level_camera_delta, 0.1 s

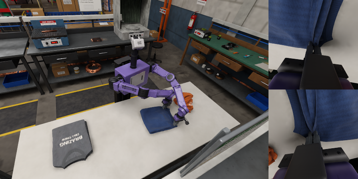R 406 1067 904, -9 99 -4, -93 -10 -36, 7. L 478 1067 699, -9 99 -4, 94 10 33, 8. Base. Camera 1909, 5 67 74, 100 -7 0

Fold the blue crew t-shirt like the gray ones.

R486483495502500497501 L487482494501500498499 B500500500
